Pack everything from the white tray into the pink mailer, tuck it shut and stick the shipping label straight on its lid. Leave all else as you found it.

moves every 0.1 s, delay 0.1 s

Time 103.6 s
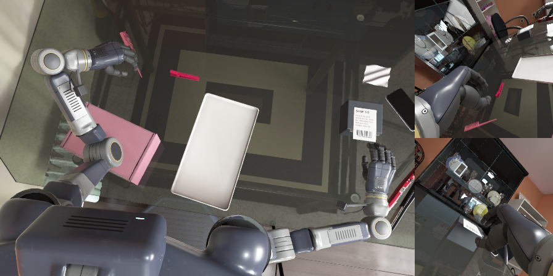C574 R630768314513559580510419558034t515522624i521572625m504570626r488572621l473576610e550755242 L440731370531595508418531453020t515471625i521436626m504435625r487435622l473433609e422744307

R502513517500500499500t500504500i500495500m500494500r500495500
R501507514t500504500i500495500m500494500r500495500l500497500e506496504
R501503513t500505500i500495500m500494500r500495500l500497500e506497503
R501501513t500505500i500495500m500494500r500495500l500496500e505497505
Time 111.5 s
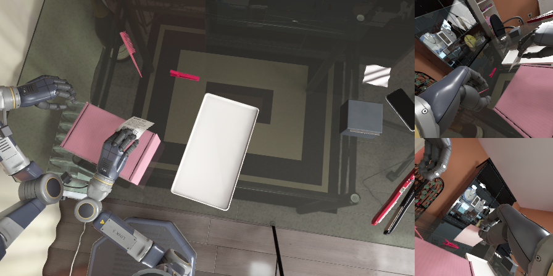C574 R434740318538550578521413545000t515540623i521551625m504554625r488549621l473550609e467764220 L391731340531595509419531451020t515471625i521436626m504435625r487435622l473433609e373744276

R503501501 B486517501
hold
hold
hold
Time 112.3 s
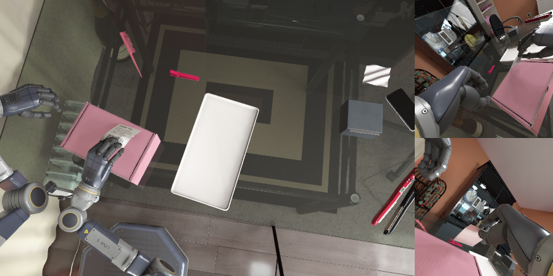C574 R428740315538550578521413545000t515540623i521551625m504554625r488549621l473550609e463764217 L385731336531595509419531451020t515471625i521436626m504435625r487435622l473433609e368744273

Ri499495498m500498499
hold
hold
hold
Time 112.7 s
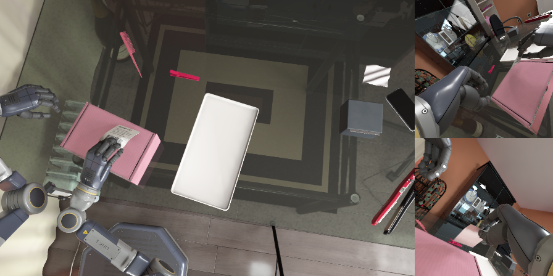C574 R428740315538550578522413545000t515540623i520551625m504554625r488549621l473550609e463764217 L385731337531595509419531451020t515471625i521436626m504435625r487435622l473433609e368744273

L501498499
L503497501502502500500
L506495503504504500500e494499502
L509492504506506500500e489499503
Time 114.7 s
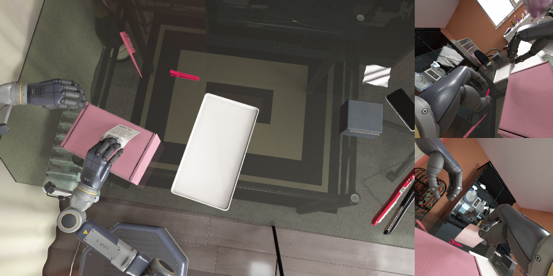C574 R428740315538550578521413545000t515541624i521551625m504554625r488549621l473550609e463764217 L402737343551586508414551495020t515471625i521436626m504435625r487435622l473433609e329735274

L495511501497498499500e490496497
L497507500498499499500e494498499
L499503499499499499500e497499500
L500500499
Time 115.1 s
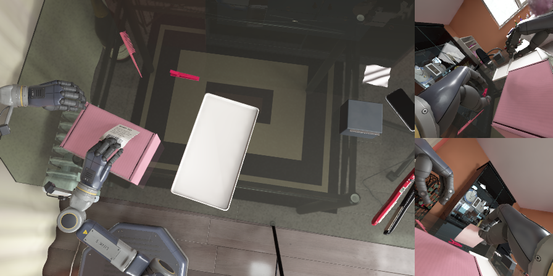C574 R428740315538550578521413545000t515541624i521551625m504554625r488549621l473550609e463764217 L400741344553585506416553491020t515471625i521436626m504435625r487435622l473433609e326734273

hold
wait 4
Rt501508498i500494498m500497499l500499500 L502499498
hold
hold
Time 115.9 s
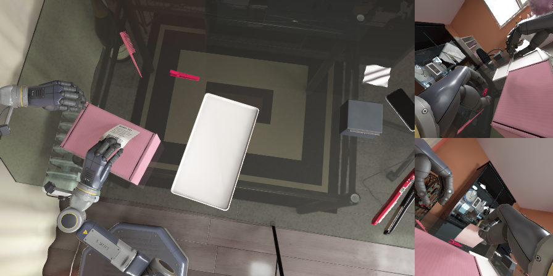C574 R428740315538550578521413545000t515541624i521552625m504554625r488549621l473550609e463764217 L401741344553585506416553490020t515471625i521436626m504435625r487435622l473433609e326734273

Rt501508497i499492497m500496498
hold
R497500501500501501500 L501500499
R489502505501502503500 L502500499
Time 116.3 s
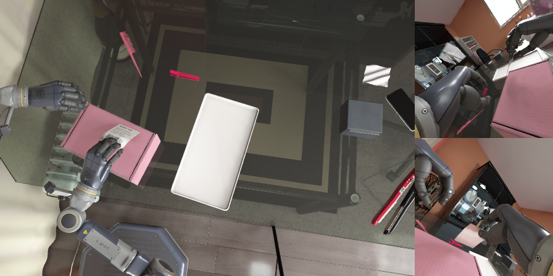C574 R428740315538550578522413545000t515541624i521551625m504553625r488549621l473549609e462764218 L401741344553585506416553490020t515471625i521436626m504435625r487435622l473433609e326734273

R480506509501504504500 L504501499
R473509513501505505500 L506502498500500501500
R475512512501505506500 L508504497
R486517504499503504500 L513506496
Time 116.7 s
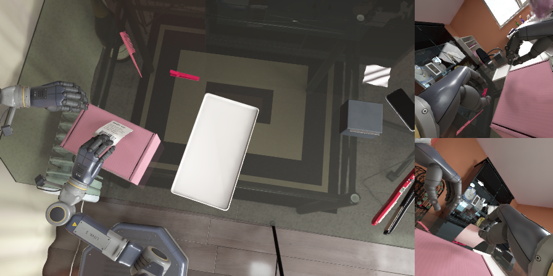C574 R418744320540551576530414542000t515540624i521551625m504553624r488549621l473549609e454761231 L402742343552585506415553490020t515471625i521436626m504435625r487435622l473433609e326735273

R495519498497501503500 L517508495
R499515494496500503500 L519509493
R499512493494500503500 L518510494
R498511493494500502500 L517509494
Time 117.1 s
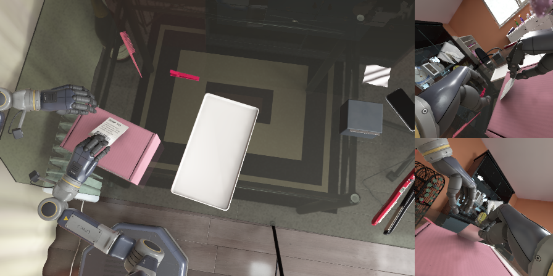C574 R415751319539556573535418545000t515540624i521551625m504553624r488549621l473549609e453761231 L409746341552585506415552490020t515471625i521436626m504435625r487435622l473433609e330737272

R497510494494499503500 L516509494
R498509494493499503500 L516510493
R499508494493500503500 L516510492
R499508495493500504500 L516510491
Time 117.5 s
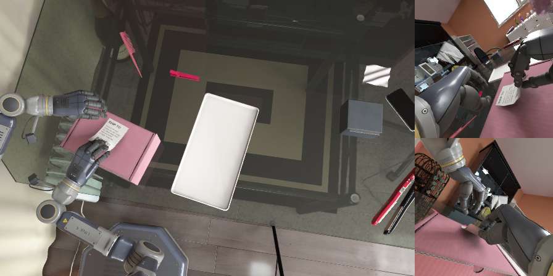C574 R414756317535565567538424553000t515540624i521551625m504553624r488549621l473549609e453761230 L416751339552585506415553490020t515471625i521436626m504435625r487435622l473433609e333740271

R499508496493500504500 L515509492e504503499
R499507496493500503500 L515509493e503502499
R499505497495500502500 L511507494
R500503498497500501500 L506503496
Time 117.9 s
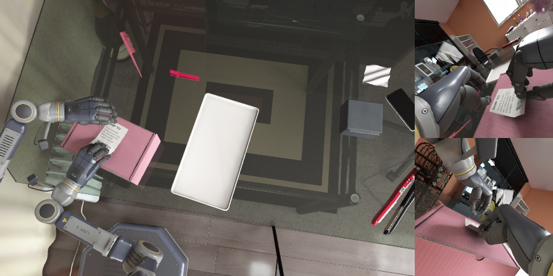C574 R413760315532573560542432561000t515540624i521551625m504553624r488549621l473549609e452761230 L423755336552585506415552490020t515471625i521436626m504435625r487435622l473433609e334742270

hold
Rt500510497i500494498
hold
hold
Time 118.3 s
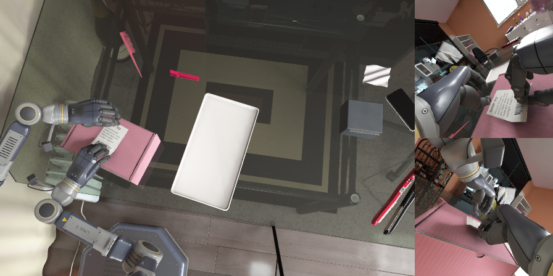C574 R413761315532574559542433562000t515540624i521551625m504553624r488550621l473549609e452761230 L423756336552585506415553490020t515471625i521436626m504435625r487435622l473433609e334742270

R502500497500499500500 L503502497
R503500496500497500500 L506505495
R503500495500496500500 L508507494
R504500495500496500500 L507507495
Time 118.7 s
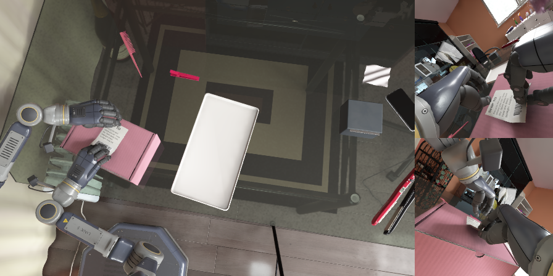C574 R413761314530575560540433563000t515540624i521551626m504552624r488550621l473549609e454762228 L425757335552585506416553490020t515471625i521436626m504435625r487435622l473433609e335743269

R503500496 L505507497
Ri499493497m501498499r500498499 L503508498
R502500500 L501508498
L501506499
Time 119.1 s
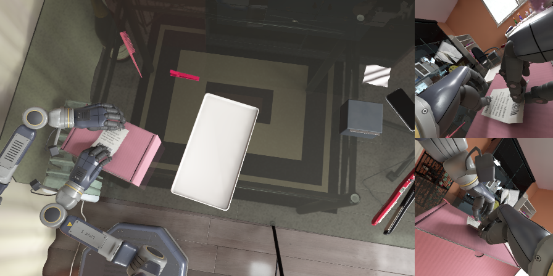C574 R414761313528574560538433564000t515540624i521551625m504552624r488550621l473549609e455762227 L426761334552585506416553490020t515470624i521436626m504435625r487435622l473433609e336745268

L501504499
Rt500511496i499494498m500499500
Lt500504501
Lt500505501
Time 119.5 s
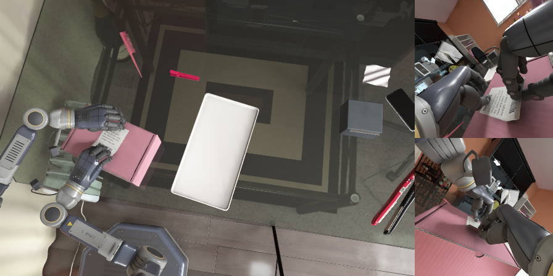C574 R414761313528574560538433564000t515539624i521551625m505552624r488550621l473549609e455762227 L426762334552585506416553490017t515467624i521436626m504435625r487435622l473433609e336745268

Rt500508497i500496498 Lt500506501
R502497500t500503499i500499499m500499500r500499500
R503496501501499501500t500499500i500501500m500501500r500501500l500501500 Lt500507501
R504495501t500498500i500502500m500503500r500503500l500503500
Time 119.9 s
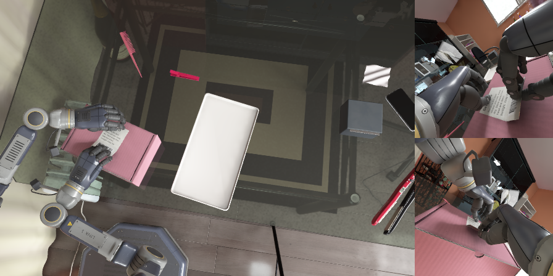C574 R414760314528574560538433564000t515539625i521551625m505552624r488550622l473549609e456762227 L426762334552585506416553490017t515468623i521436626m504435625r487435622l473433609e336745268

R504495501500498500500t500497500i500504500m500504500r500504500l500504500 L502503498t500508502
R502496498t499496500i500505500m500505500r500505500l500505500
R499498495t498491499i500512500m500509500r500508500l500511500 Lt500509502
R498498494t497491499m500508501r500509500
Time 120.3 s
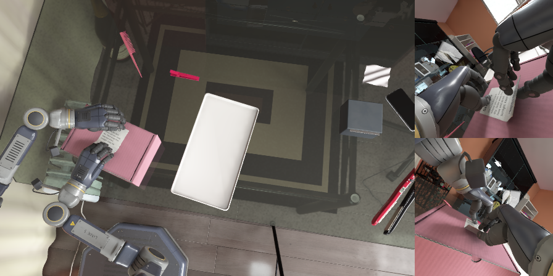C574 R415759314527575561537434565007t517534625i521555625m505557624r488555621l473554609e456762226 L426762334552585506416553490018t515468624i521436626m504435625r487435622l473433609e336745268

R497497493t497493499r500508500l500507500
R497496492t498496499l500506500 Lt498510502
R496496492500499500500m499501500 Lt496510502
R496496492r500501500 Lt495510502
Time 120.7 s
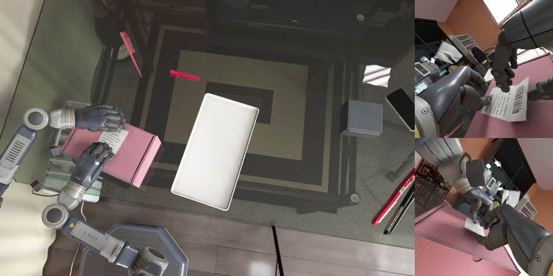C574 R415759313527574561537433565023t515526624i521564625m505564625r488564621l473565609e456763225 L426761333552585506416553490019t518469624i521436626m504435625r487435622l473433609e336745268

R495496492t499500499 Lt494510502
R495496492 Lt493510502
R495496492500499500500t499501500
R496496492t500502500 Lt492511501
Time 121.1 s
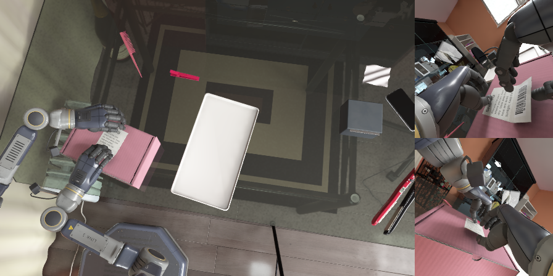C574 R414759310527574561536433565023t514526623i521564625m504564625r488565621l473567609e456763225 L426761333552585505416553490019t518469625i521436626m504435625r487435622l473433609e336745268

R498499495t501503501 Lt492511501
hold
Lt492512501
hold
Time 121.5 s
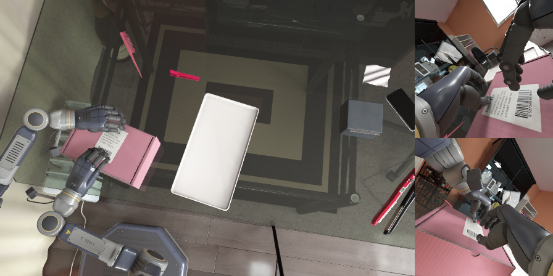C574 R413758308527574561536433565020t515529624i521564625m504564625r488565621l473567609e456763225 L427761333553585505416553490019t516469624i521436626m504435625r487435622l473433609e336745268

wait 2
Lt493513501
hold
R500500500 Lt492513501
hold
Lt492514501
R501500500 Lt493514501
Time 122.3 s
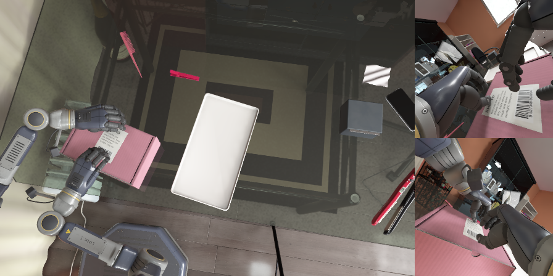C574 R413758309527574561536433565020t515529624i521564625m504564625r488565621l473567609e456762225 L427761333553585505416553490019t514470624i521436626m504435625r487435622l473433609e336745268

R501500499
R500497490500498499500
R499496480499496498500 Lt494514501
R500501472499496498500
R502509470499497498500
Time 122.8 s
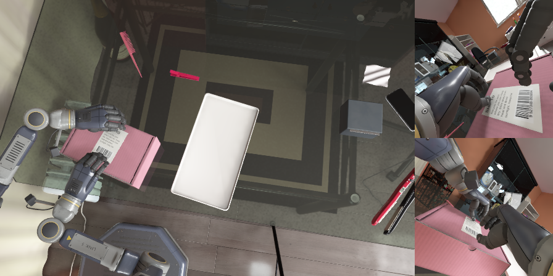C574 R412758301526574562532433567020t515529624i521564625m504564625r488565621l473567609e459763221 L427761333553585505416553490020t514470624i521436626m504435625r487435622l473433609e336745268

R504519479499499498500 Lt494515502
R506525492
R506521503 Lt495515502
R505512508500500500500
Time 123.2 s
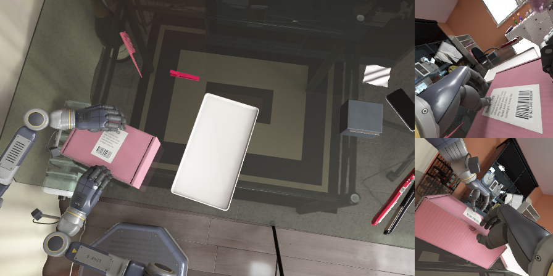C574 R414766296527574561530433568020t515529624i521564625m504564625r488565621l473567609e463764215 L427761333553585506416553490020t514470624i521436626m504435625r487435622l473433609e336745268

L498505496501499501500
R501501501 L498505490501498500500t496514501
L497504486500497500500
L496504485t501515502
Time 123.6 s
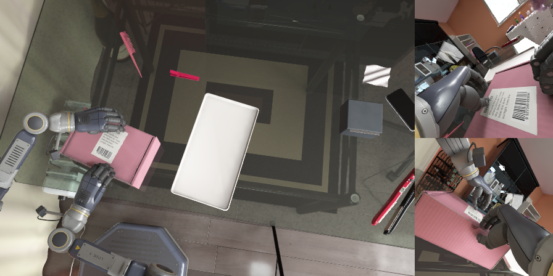C574 R415768298526574561530433568020t515529624i521564625m504564625r488565621l473567609e463764215 L426761330553585508416553488020t508471624i521436626m504435625r487435622l473433609e335747264

L496504485t504514502
L496504485t506513502
L495505485t507512502e495505487
L495505485t508511502e495505487
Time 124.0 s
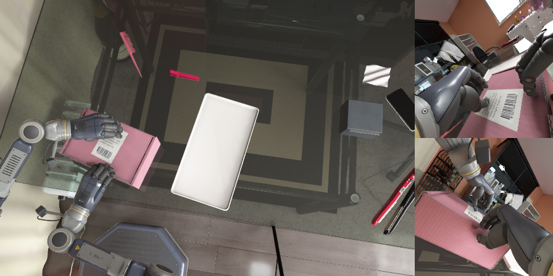C574 R415768298526574561530433568020t515529624i521564625m504564625r488565621l473567609e463764215 L424761325552585508416553488022t510472624i521436626m504435625r487435622l473433609e333750259

L496505485t508511502
L496505485t507510502
L496505485t507510502
L496504485t506510502
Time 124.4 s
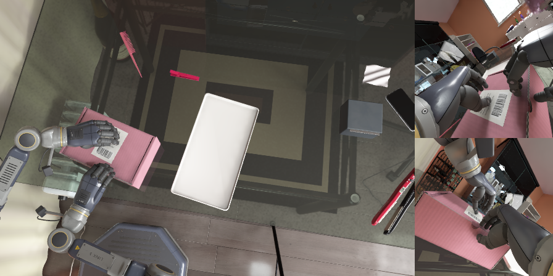C574 R415768298526574561530433568020t515529624i521564625m504564625r488565621l473567609e463764215 L421762319552585508416553488021t515472624i521436626m504435625r487435622l473433609e332753253

L496504485t505509502
L495504486
L495504486
L496504486t502510502
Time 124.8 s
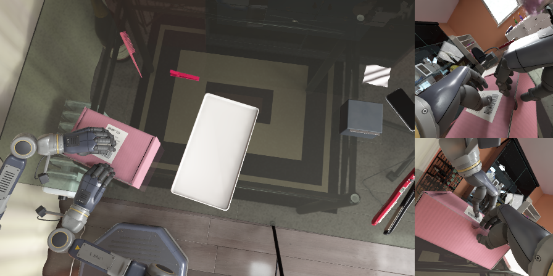C574 R415768298526574561530433568020t515529624i521564625m504564625r488565621l473567609e463764215 L419762314552585508416553488020t518471625i521436626m504435625r487435622l473433609e333755247

L496504486t501510502
L496504487
L498503492t500510501
L500503496t500511501
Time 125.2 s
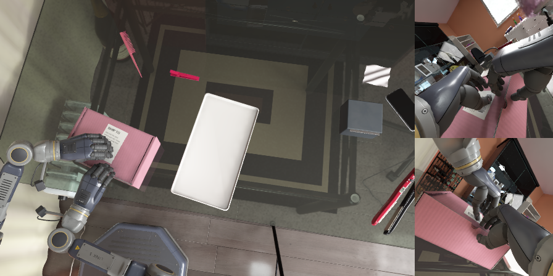C574 R415768298526574561530433568020t515529624i521564625m504564625r488565621l473567609e463764215 L418762310552585508416553488019t517470625i521436626m504435625r487435622l473433609e334757242

Lt500511501
Lt500511501
hold
Lt499511502
R500499499
Lt499510502
hold
R500500499
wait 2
R499496495t500491500i500509500m500509500r500509500l500509500 L500495499t499520501i500491500m500492501r500491500l500491500e495498503
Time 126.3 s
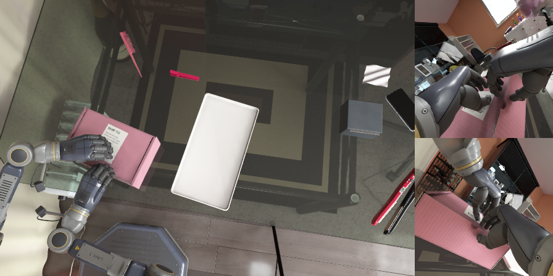C574 R415768298526574561530433568020t515529624i521564625m504564625r488565621l473567609e463764215 L418762309552585508416553488020t516470624i521436626m504435625r487435622l473433609e334757242

R499492490t500485500i500515500m500515500r500515500l500515500 L498487501t499529499i500485499m500485500r501489500l500487500e492495508
R503485486r500512500 L490479506t500527498i500487500r501488500l500487500e489492512
R508479485r500507500 L482474511t500508499r500492500
R512475484 L476473515t500493500
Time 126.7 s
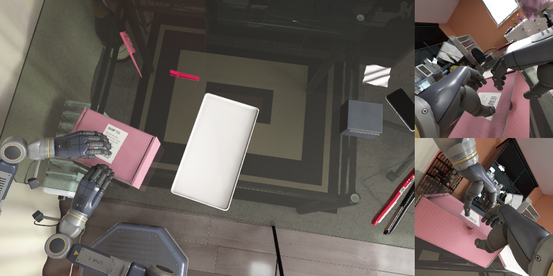C574 R416761292526574561530433568048t515515624i521579625m504579625r488579621l473581609e464764213 L413754312552585508416553488062t515498624i521421626m504421625r488422622l473419610e329754247

R514473484 L472473517t500488501
R514474485 L473475517t500491500
R512477487 L476478515
R509483490 L483484511
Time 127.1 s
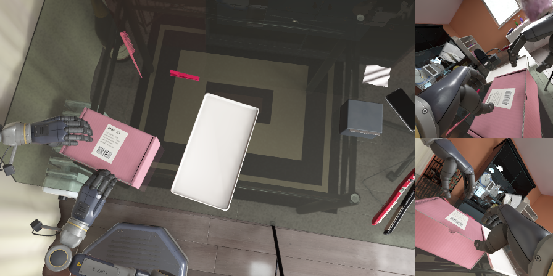C574 R422750286526575561530433568050t515514624i521579625m504579625r487579622l473581609e467764210 L401743320552585508416553488051t515487624i521421626m504420625r487420622l473418610e323747254

R506489494 L489489506
R504495497 L495495502
R502498498 L499498500
hold
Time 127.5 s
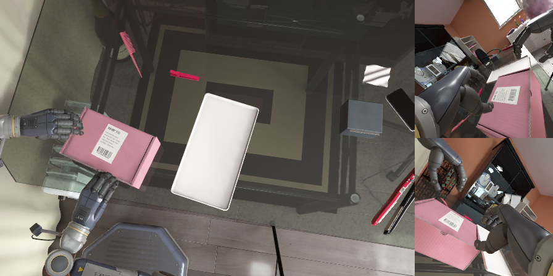C574 R423747285526574561530433568050t515514624i521579625m504579625r487579622l473581609e467764210 L398741322552585507416553488050t515486624i521421626m504420625r487420622l473418610e322746256

hold
hold
hold
hold
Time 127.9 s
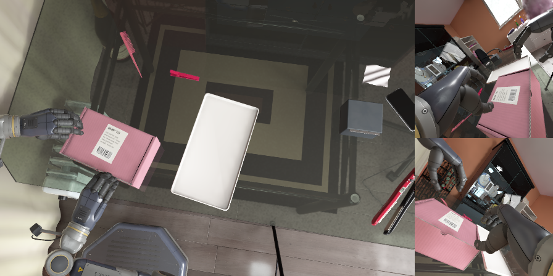C574 R423747285526574561530433568050t515514624i521579625m504579625r487579622l473581609e467764210 L398741322552585508416553488050t515486624i521421626m504420625r487420622l473418610e322746256

hold
hold
hold
hold
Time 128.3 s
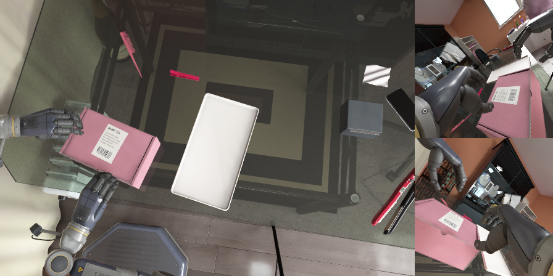C574 R423747285526574561530433568050t515514624i521579625m504579625r487579622l473581609e467764210 L398741322552585508416553488050t515486624i521421626m504420625r487420622l473418610e322746256

done
